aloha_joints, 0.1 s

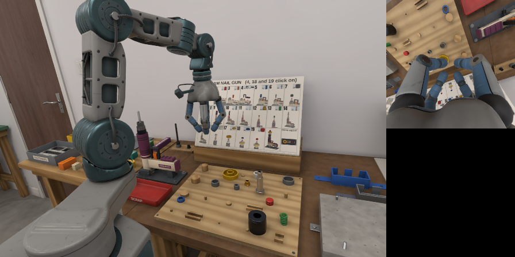R joints -13 40 6 105 0 69 -40, 529 -114 205, 0 0 -100, 97 24 0, 27, tips 0 -23 157, 24 0 157, 0 23 157, -24 0 157. Torso joints 568. Base. Camera -156 -351 446, 88 37 -31, 35 -93 -11
[-0.228, 0.691, 0.104, 1.831, -0.008, 1.210, -0.700, 0.17, 0.000, -0.023, 0.157, 0.024, 0.000, 0.157, 0.000, 0.023, 0.157, -0.024, 0.000, 0.157, 0.568, 0.000, 0.000, 0.000]

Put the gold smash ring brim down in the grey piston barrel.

[-0.153, 0.708, 0.176, 1.834, 0.010, 1.130, -0.739, 0.17, 0.000, -0.023, 0.157, 0.024, 0.000, 0.157, 0.000, 0.023, 0.157, -0.024, 0.000, 0.157, 0.568, 0.000, 0.000, 0.000]
